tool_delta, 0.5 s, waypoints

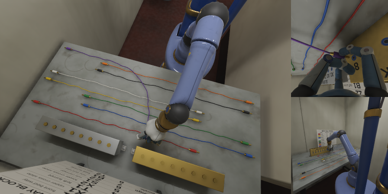R 14 632 38, -37 89 -25, -17 -33 -93, 18, tips 0 27 99, 12 0 130, -12 3 130. Base. Camera 676, 2 94 35, 100 -2 0

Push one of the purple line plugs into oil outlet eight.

R517326429496529501485i492500495m508499496 B500500500
